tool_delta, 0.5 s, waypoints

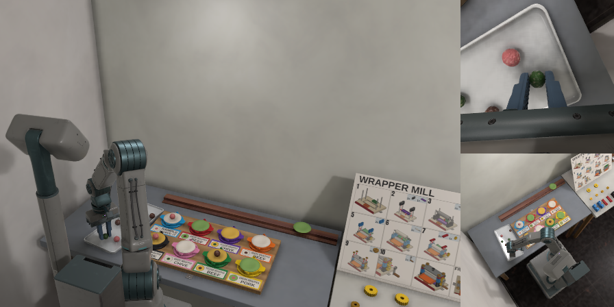R -449 1037 1275, 0 100 0, -77 0 -64, 21. Base. Camera 1071, 2 46 89, 100 -3 0

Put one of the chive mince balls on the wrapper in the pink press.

R562449447500500500499 B500500500
